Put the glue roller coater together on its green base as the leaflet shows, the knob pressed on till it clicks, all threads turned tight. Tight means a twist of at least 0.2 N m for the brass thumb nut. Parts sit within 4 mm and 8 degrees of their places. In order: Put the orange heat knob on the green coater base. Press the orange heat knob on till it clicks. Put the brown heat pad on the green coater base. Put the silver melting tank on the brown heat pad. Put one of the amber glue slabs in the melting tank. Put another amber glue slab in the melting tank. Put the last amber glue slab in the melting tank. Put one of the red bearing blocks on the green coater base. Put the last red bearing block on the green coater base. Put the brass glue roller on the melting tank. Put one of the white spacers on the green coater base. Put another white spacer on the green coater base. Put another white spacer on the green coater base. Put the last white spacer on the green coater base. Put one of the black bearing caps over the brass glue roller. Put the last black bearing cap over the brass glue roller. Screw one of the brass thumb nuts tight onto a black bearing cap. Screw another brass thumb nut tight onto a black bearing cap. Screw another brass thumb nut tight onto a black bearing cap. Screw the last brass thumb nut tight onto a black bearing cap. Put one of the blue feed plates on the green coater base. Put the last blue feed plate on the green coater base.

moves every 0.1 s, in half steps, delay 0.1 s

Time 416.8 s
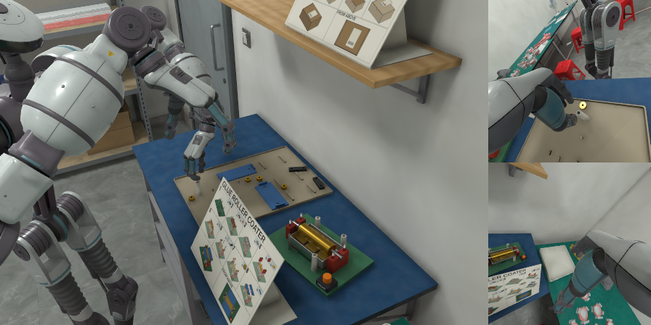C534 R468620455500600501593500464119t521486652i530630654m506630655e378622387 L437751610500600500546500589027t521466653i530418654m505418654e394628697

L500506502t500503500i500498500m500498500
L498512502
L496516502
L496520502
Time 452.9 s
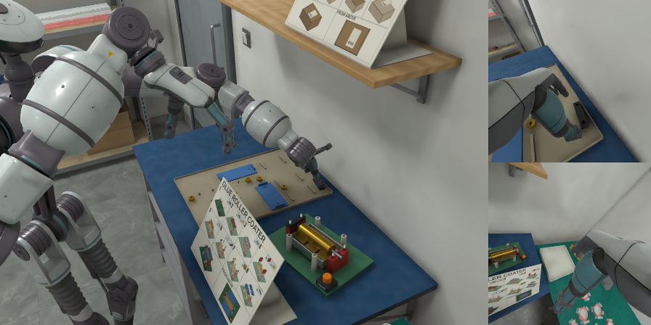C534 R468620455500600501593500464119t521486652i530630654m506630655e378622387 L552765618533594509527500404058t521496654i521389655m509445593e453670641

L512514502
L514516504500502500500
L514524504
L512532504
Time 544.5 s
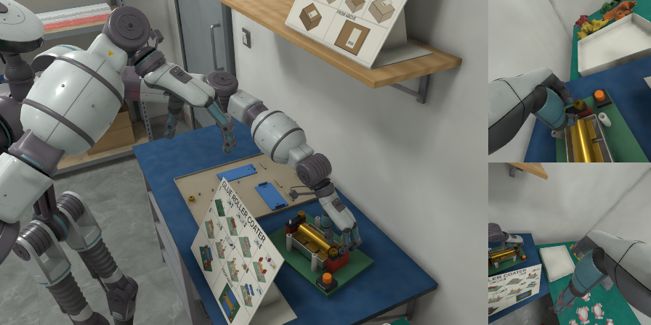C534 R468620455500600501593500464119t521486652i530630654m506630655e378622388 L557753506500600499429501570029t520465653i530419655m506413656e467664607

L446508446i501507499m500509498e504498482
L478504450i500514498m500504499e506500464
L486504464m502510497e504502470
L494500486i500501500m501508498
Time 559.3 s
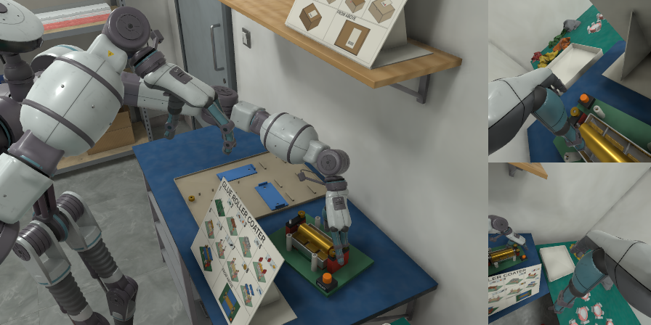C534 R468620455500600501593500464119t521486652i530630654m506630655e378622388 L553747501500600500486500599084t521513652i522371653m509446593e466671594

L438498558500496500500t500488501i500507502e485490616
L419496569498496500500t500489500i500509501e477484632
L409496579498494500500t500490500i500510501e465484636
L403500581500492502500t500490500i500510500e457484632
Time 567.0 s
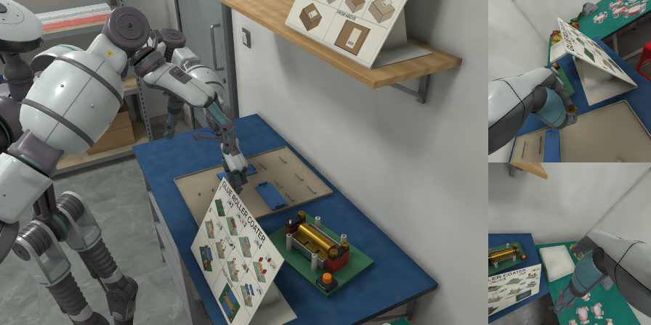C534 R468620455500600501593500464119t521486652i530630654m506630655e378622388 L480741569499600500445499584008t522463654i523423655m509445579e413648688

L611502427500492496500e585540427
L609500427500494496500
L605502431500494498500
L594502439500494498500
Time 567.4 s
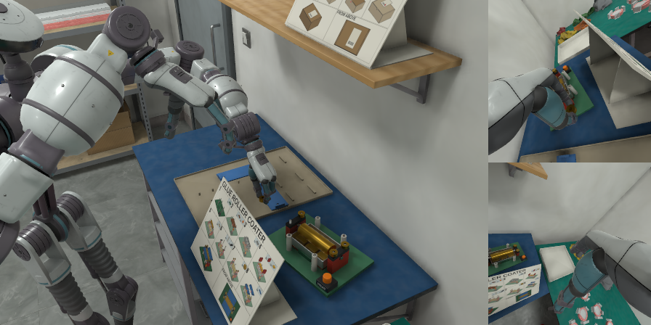C534 R468620455500600501593500464119t521486652i530630654m506630655e378622388 L504741553499600500441499581008t522463654i523423655m509445579e432657672

L584502447
L566512458500496496500
L548520470e530512456
L528526484
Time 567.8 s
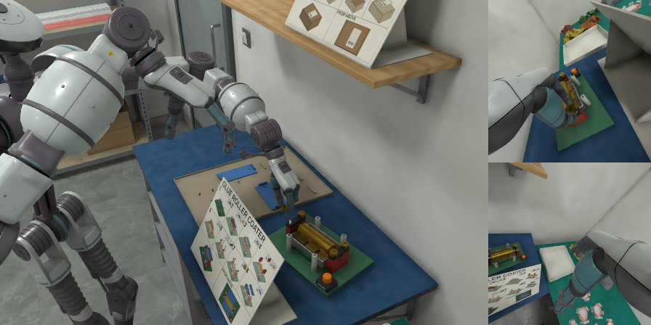C534 R468620455500600501593500464119t521486652i530630654m506630655e378622388 L520743542499600500439499579008t522463654i523423655m509445579e444663658

L512524494
L502520500
hold
hold
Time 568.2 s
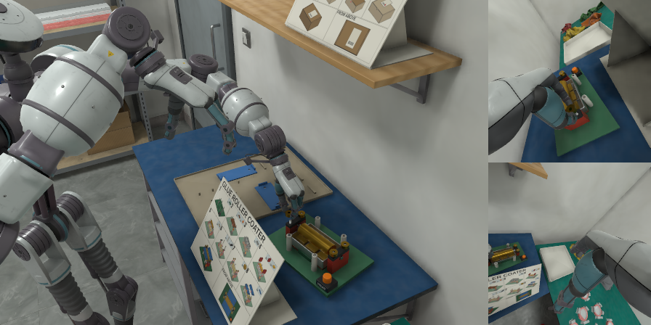C534 R468620455500600501593500464119t521486652i530630654m506630655e378622388 L523747540500600500439500579008t522463654i523423655m509445579e446665654

hold
hold
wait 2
L502504500
L502510500500500502500
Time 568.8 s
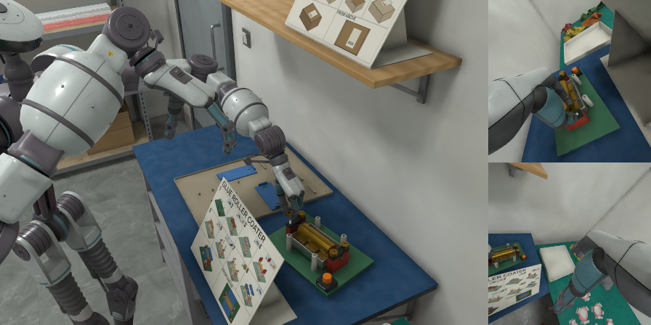C534 R468620455500600501593500464119t521486652i530630654m506630655e378622388 L523747540501600500438500579008t522463654i523423655m509445579e446665654

L502512500
L504512500
L504510500
L502510502500500502500
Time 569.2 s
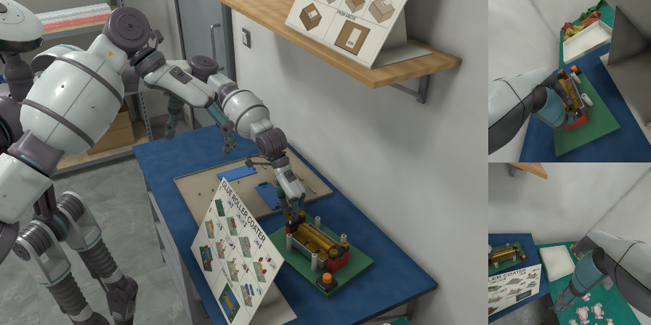C534 R468620455500600501593500464119t521486652i530630654m506630655e378622388 L523750540500600500439500579008t522463654i523423655m509445579e447666653

L502510502
L500510500
L500510498
L500500500
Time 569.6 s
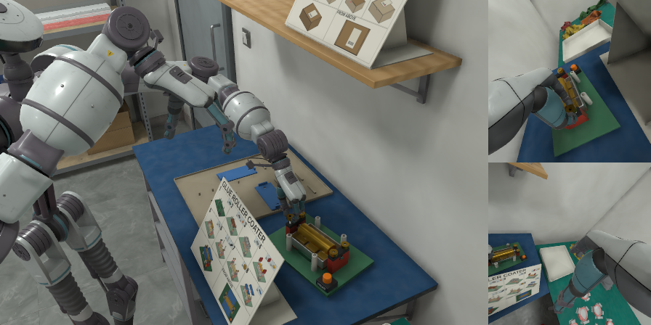C534 R468620455500600501593500464119t521486652i530630654m506630655e378622388 L524751540499600500439499579008t522463654i523423655m509445579e447666652

hold
hold
hold
hold
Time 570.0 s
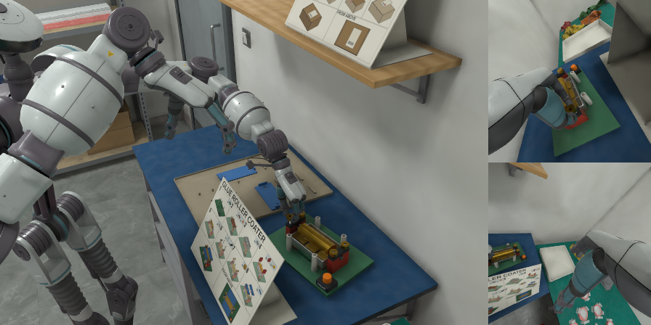C534 R468620455500600501593500464119t521486652i530630654m506630655e378622388 L524751540499600500439499579008t522463654i524423655m509445579e447667652

hold
L498500500
hold
L498502500
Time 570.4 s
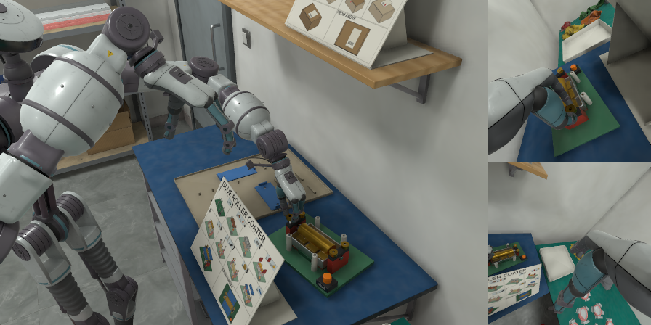C534 R468620455500600501593500464119t521486652i530630654m506630655e378622388 L523751540499600500439499579008t522463654i523423655m509445579e447667652

hold
L500500498
L502502498
L504502500
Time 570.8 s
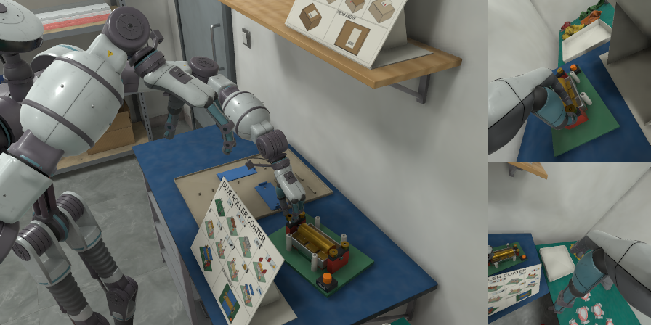C534 R468620455500600501593500464119t521486652i530630654m506630655e378622388 L523751540499600500439499579008t522463654i524423655m509445579e447667652

L502502502
L500502502
hold
L500500500
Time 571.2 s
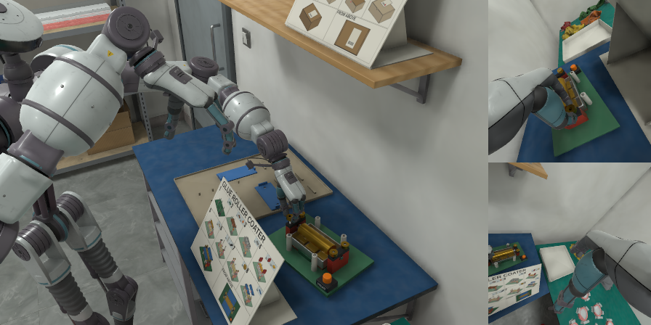C534 R468620455500600501593500464119t521486652i530630654m506630655e378622388 L524751540499600500439499579008t522463654i523423655m509445579e447667652

hold
hold
L500502500
L500506500
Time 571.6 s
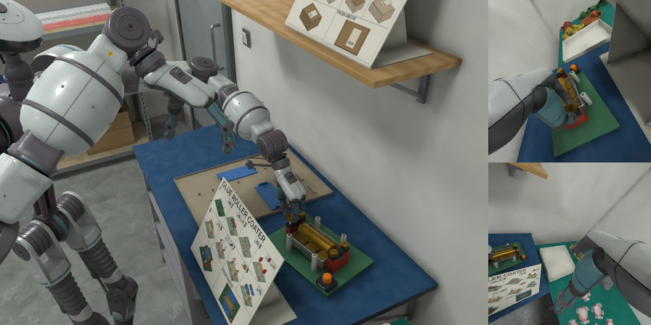C534 R468620455500600501593500464119t521486652i530630654m506630655e378622388 L523751540499600500439499579008t522463654i523423655m509445579e447667652

L500510500
L500500500
hold
hold
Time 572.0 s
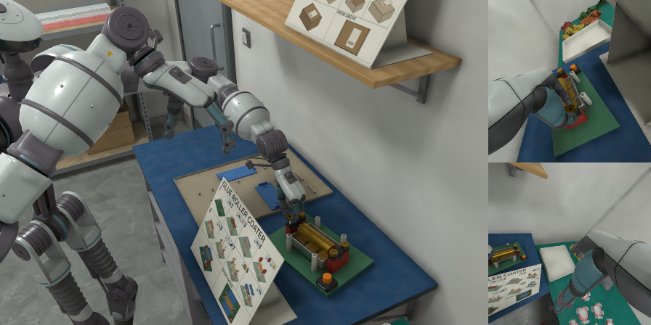C534 R468620455500600501593500464119t521486652i530630654m506630655e378622388 L523751540499600500439499579008t522463654i523423655m509445579e447667652

hold
hold
hold
hold
L498502502
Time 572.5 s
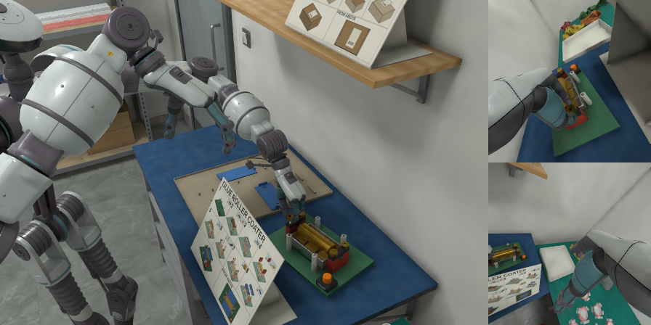C534 R468620455500600501593500464119t521486652i530630654m506630655e378622388 L523751540499600500439499579008t522463654i524423655m509445579e447667652

hold
L498502500
L500502496
L502502496
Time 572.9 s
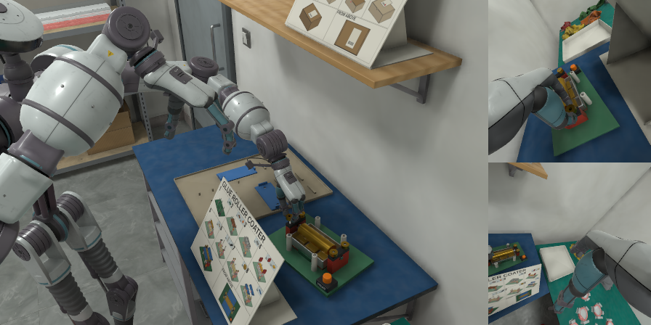C534 R468620455500600501593500464119t521486652i530630654m506630655e378622388 L523751540499600500439499579008t522463654i523423655m509445579e447667652

L504502500
L504502502
L502502504
hold
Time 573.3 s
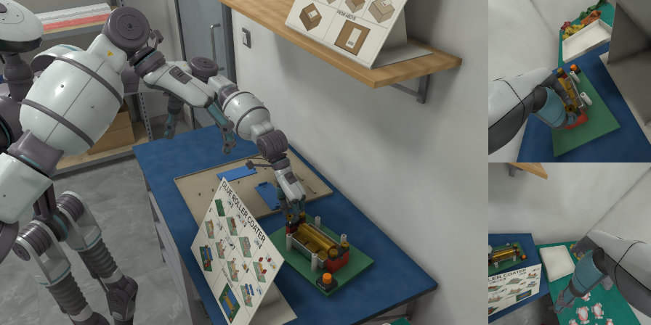C534 R468620455500600501593500464119t521486652i530630654m506630655e378622388 L524751540499600500439499579008t522463654i524423655m509445579e447667652

L498500500
hold
hold
L500502500
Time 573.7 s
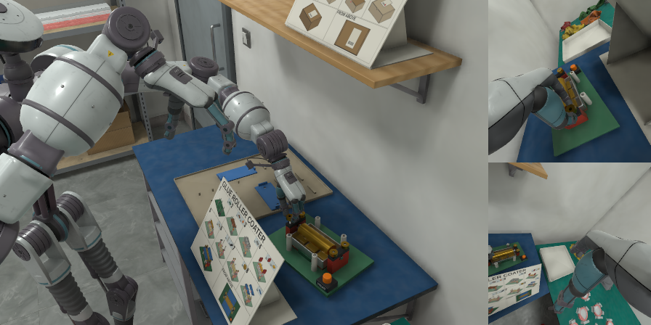C534 R468620455500600501593500464119t521486652i530630654m506630655e378622388 L523751540499600500439499579008t522463654i523423655m509445579e447667652

L500504500
L500508500
L500512500
L500500500
hold
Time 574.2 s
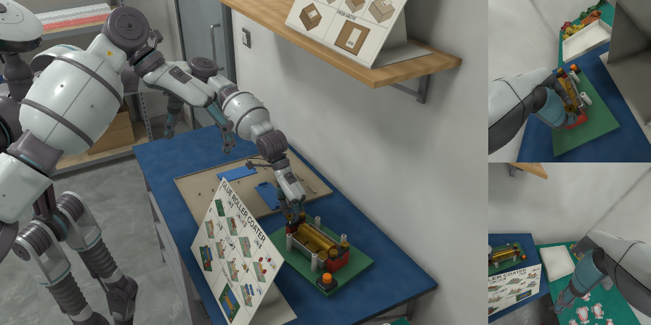C534 R468620455500600501593500464119t521486652i530630654m506630655e378622388 L523751540499600500438499579008t522463654i524424655m509445579e447667652

hold
R500498500
hold
Lt501489497i501509498m500499500
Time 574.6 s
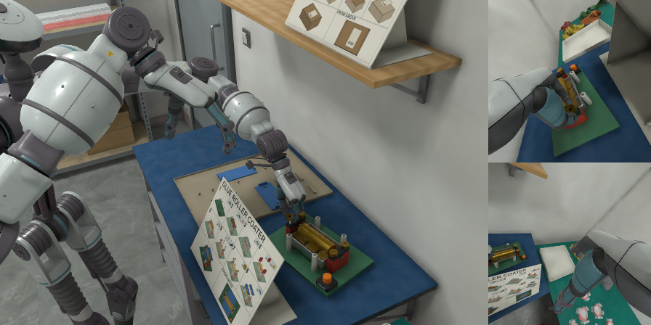C534 R468620455500600501593500464119t521486652i530630654m506630655e378622388 L523751540499600500439499579008t522463654i524423655m509445579e447667652

hold
L498502502
L496502504
L496502500
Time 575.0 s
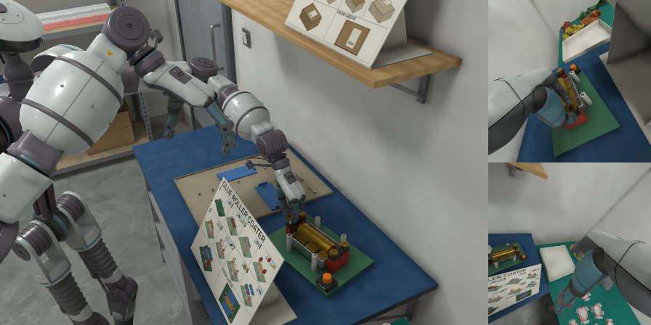C534 R468620455500600501593500464119t521486652i530630654m506630655e378622388 L523751540499600500439499579008t522462653i523422655m509444579e446667653

L498502496
L502502494
L506502496
L506502498
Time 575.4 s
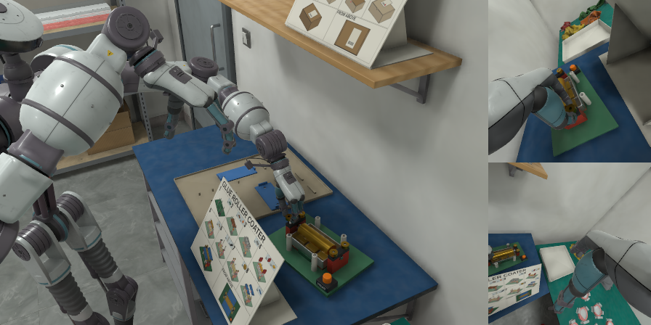C534 R468620455500600501593500464119t521486652i530630654m506630655e378622388 L523751540499600500438499579008t522462653i523422655m509444579e446667652

L506502500
L506502504
L502500506
L498498506
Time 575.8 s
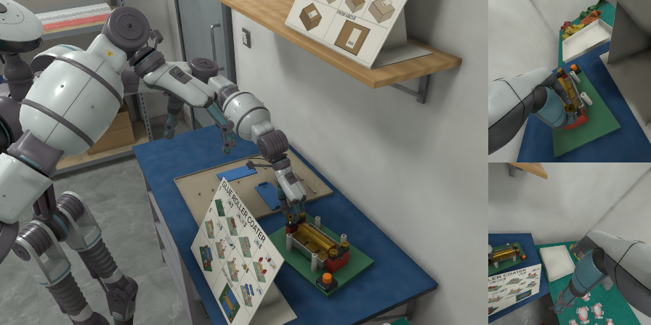C534 R468620455500600501593500464119t521486652i530630654m506630655e378622388 L524752540499600501439499579008t522462653i523422656m509444579e447667652

L496500504
L496502500
L496502498
L498502498
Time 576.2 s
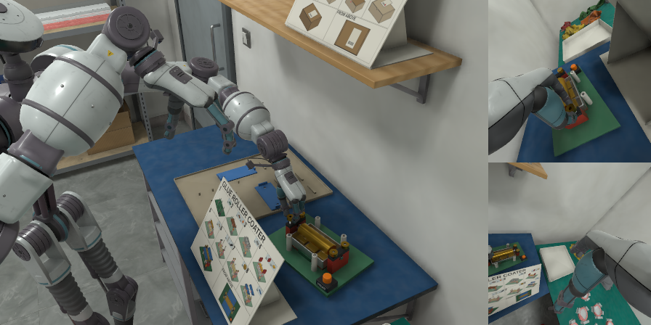C534 R468620455500600501593500464119t521486652i530630654m506630655e378622388 L524751540499600500439499579008t522461653i523422656m509444579e446667652

Li502512497
hold
hold
L498502500
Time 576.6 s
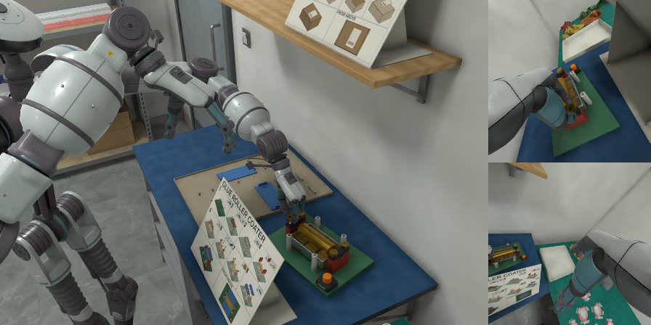C534 R468620455500600501593500464119t521486652i530630654m506630655e378622388 L524752540499600500439499579008t522461653i523422656m509444579e446667652

L498504500
L500508502
L500510502
L500510500
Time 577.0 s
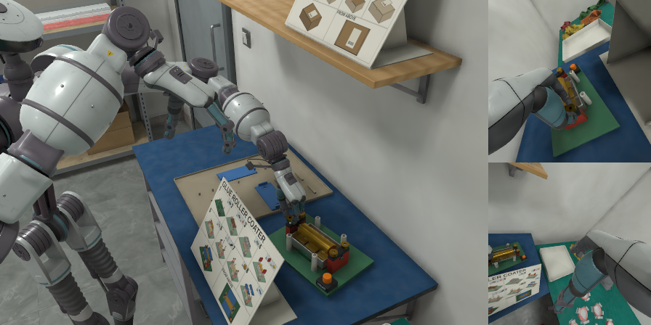C534 R468620455500600501593500464119t521486652i530630654m506630655e378622388 L523752540499600500439499579008t522461653i523422656m509444579e446668652

L500508500
L500500500
hold
L498500500
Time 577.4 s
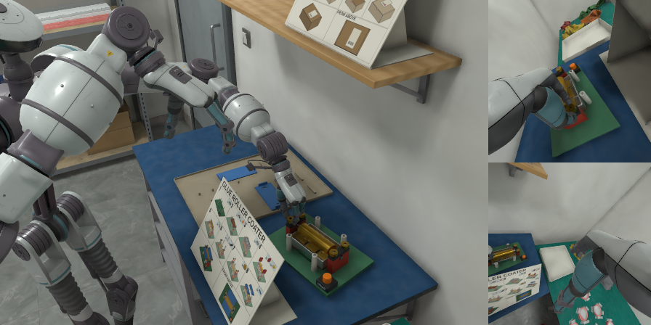C534 R468620455500600501593500464119t521486652i530630654m506630655e378622388 L524753540499600500439499579008t522462653i523422656m509444579e446668652

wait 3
Lt500492498i501511497
Lt500496499i501505499
Lt501500500i501500500
Lt500501500i500499500
hold
Lt500501500i499500500
Lt500502500i500499500
Lt500506500i499494499m500501502
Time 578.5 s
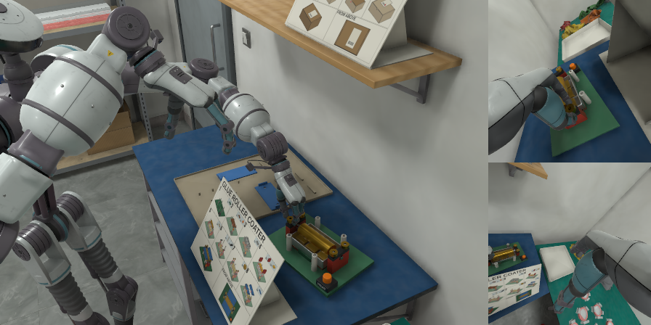C534 R468620455500600501593500464119t521486652i530630654m506630655e378622388 L523753540499600500439499579011t522463653i523419656m509444579e446668652

Lt500508500i499491498m500499505
Lt500505500i499495499m500501507
Li500499500m500500507
Lm500500507
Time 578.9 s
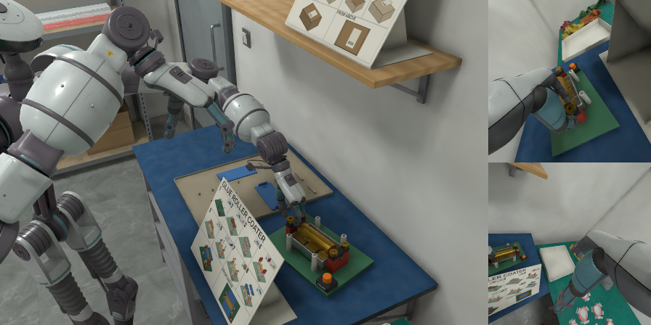C534 R468620455500600501593500464119t521486652i530630654m506630655e378622388 L523753540499600500439499579021t521470653i522412655m509445585e446668652

Lm500502505
Lm499501504
hold
L498492500
L496478500m500500501
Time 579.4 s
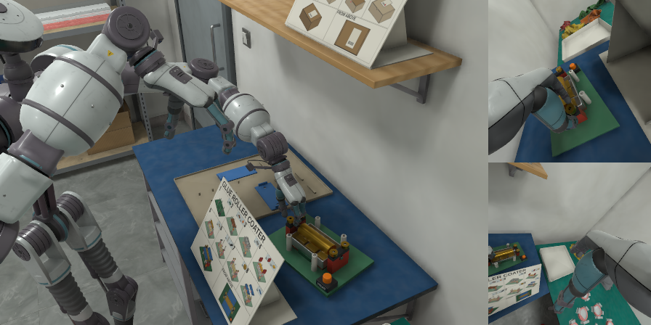C534 R468620455500600501593500464119t521486652i530630654m506630655e378622388 L523753540499600500439499579020t521470653i522413655m508446592e446668652

L496470500500500498500
L494472500
L496482500
hold
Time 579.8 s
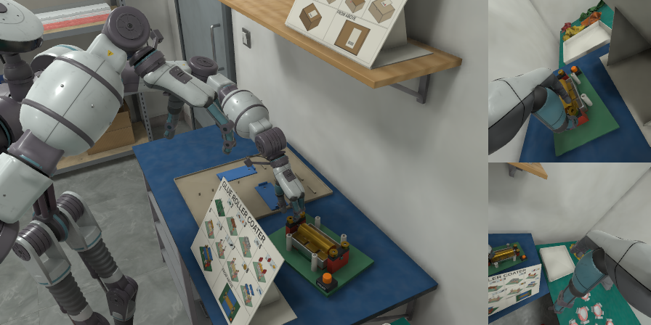C534 R468620455500600501593500464119t521486652i530630654m506630655e378622388 L522748540500600500438500579020t521470653i523413655m508446593e446666654

hold
hold
hold
hold
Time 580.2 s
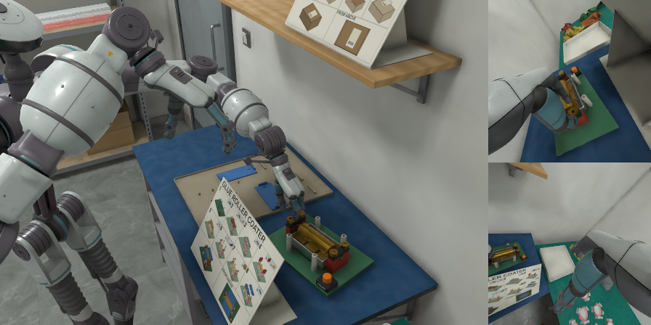C534 R468620455500600501593500464119t521486652i530630654m506630655e378622388 L522747540500600500439499579020t521470653i523413655m508446593e446666654

Lt500506501i500492501m500499508
Lt500521503i500481502m499491531
Lt500534500i502467500m497461553
Lt500533497i506468497m498433549
Lt500523496i505481497m500442526
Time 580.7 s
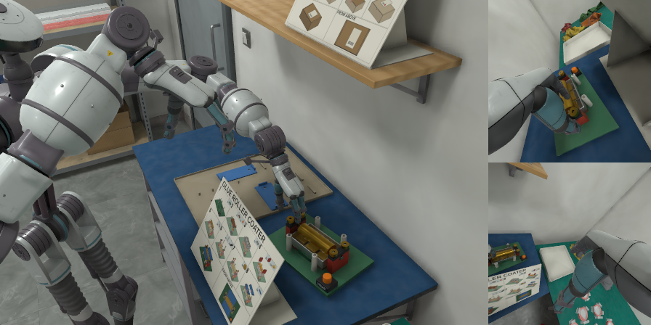C534 R468620455500600501593500464119t521486652i530630654m506630655e378622388 L522747540500600500439499579058t521491656i523391657m507435628e446666654

Li505491498m499466505
Lm500484500
hold
Li500499500
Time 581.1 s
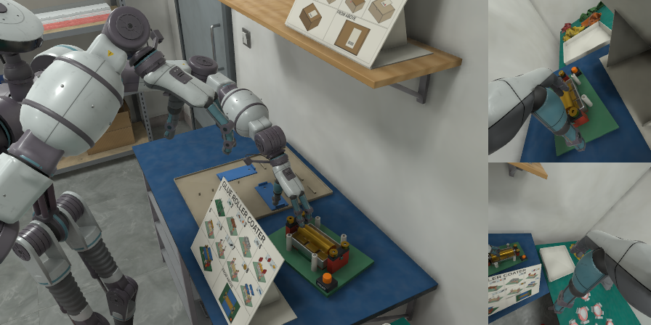C534 R468620455500600501593500464119t521486652i530630654m506630655e378622388 L522747540500600500439499579119t521514652i530371654m506374654e446666654

Lt500498501i500506501m500504500
Lt500494502i500510501m500508500
Lt500491502i500511501m500510500
Lt500490501i500510500m500510500
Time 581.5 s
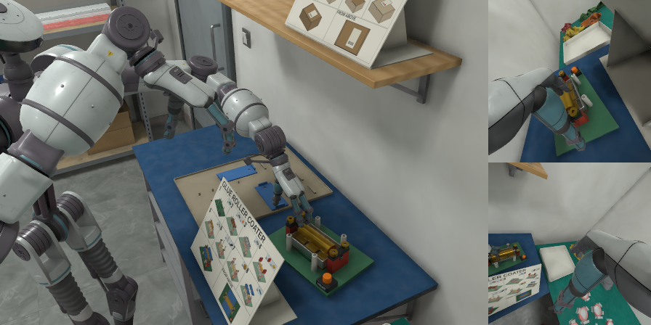C534 R468620455500600501593500464119t521486652i530630654m506630655e378622388 L522747540500600500439499579115t521512652i530377655m506375655e446666654

Lt500490500i500510500m500511500
Lt500491499i500510500m500511500
Lt500491500i500510500m500511500
Lt500491500i500510500m500510500
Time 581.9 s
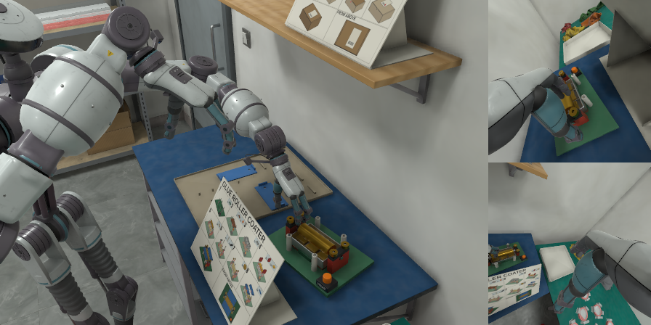C534 R468620455500600501593500464119t521486652i530630654m506630655e378622388 L522747540500600500439499579088t521498654i530391655m506389655e446666654

Lt500490500i500511500m500511500
Lt500490500i500511500m500511500
Lt500490500i500511500m500511500
Lt500490500i500506500m500510500
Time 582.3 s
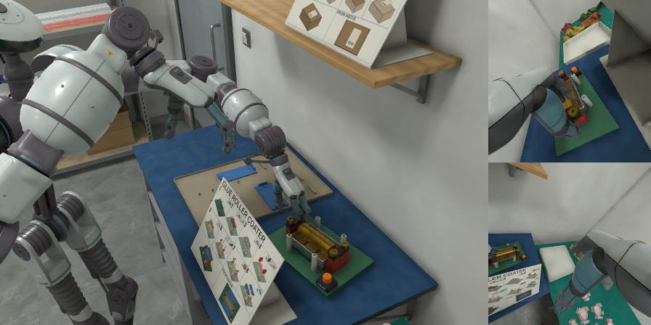C534 R468620455500600501593500464119t521486652i530630654m506630655e378622388 L522747540500600500439499579062t521486653i530405655m506403655e446666654

Lt500490500i500506500m500505500
Lt500490500i500504500m500505500
Lt500499499i500504499m500502499
Lt500500499i500501500m500501500
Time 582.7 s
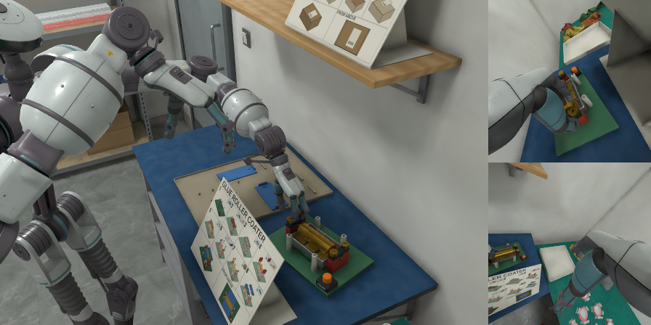C534 R468620455500600501593500464119t521486652i530630654m506630655e378622388 L522747540500600500439499579041t521474654i530413655m506412655e446666654

Lt500498500m500501500
Lt500499500m499500500
Lt500495499i500504499m500502499
Lt500499500i500501500m500501500
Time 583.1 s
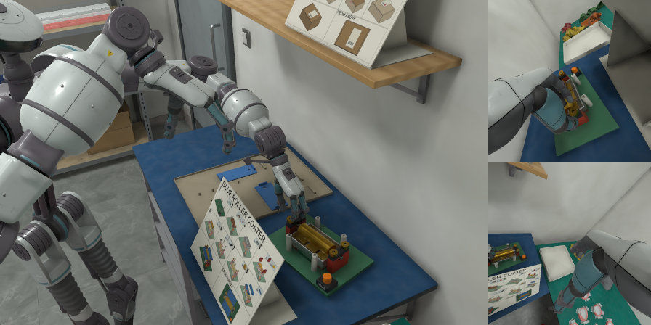C534 R468620455500600501593500464119t521486652i530630654m506630655e378622388 L522747540500600500439499579038t521472653i530414655m506414654e446666654

Li500501500
Lt500497500i500502500m500501500
Lt500499500i500499500m500500501
Li500498500m500499500
Lm500499500
L500502500t500500501
L500510500m500501500
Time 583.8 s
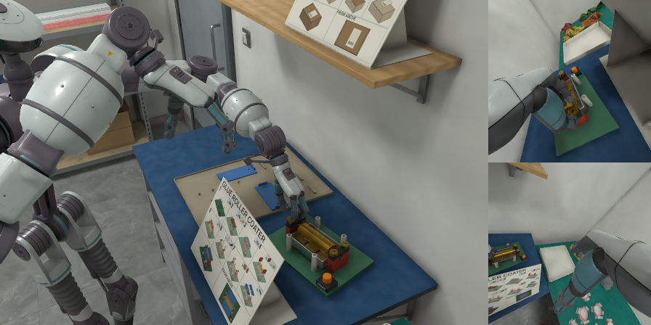C534 R468620455500600501593500464119t521486652i530630654m506630655e378622388 L522747540500600500439499579035t522470653i530415655m506414654e446666654

L500518500
L500520500
L500520500
L500520500
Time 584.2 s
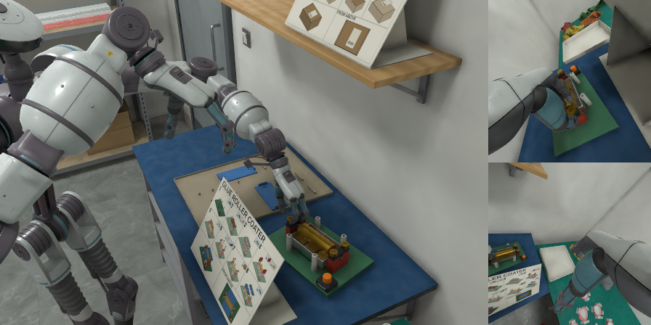C534 R468620455500600501593500464119t521486652i530630654m506630655e378622388 L522750540500600500439499579034t521469654i530415655m506415654e446667653

L500518500
hold
hold
hold
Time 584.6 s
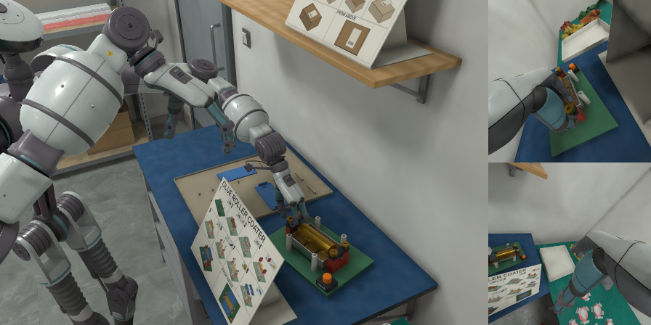C534 R468620455500600501593500464119t521486652i530630654m506630655e378622388 L522754540500600500439499579034t521469654i530415655m506415654e446669652

hold
L520500514498500498500t500496499i500502500m500502500
L534500528t500498499i500501500m499500500
L508502528t500495499i500502500m500501500
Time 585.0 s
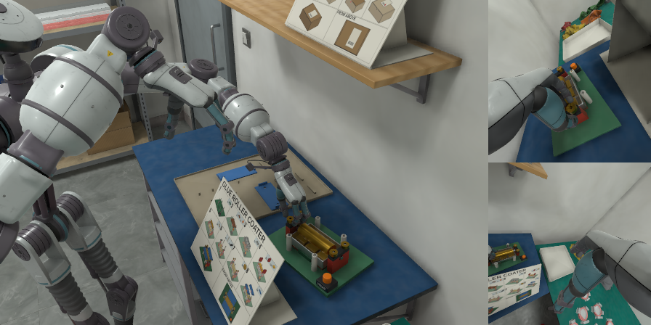C534 R468620455500600501593500464119t521486652i530630654m506630655e378622388 L525753542501600500439501579031t522468653i530416655m506416654e446669653

L468502516t499500500m500501500
L444500482t500501500m500501500e492494514
L436502450t500498500i500509499m500501500
L466502442t501494499i500513498m500502499
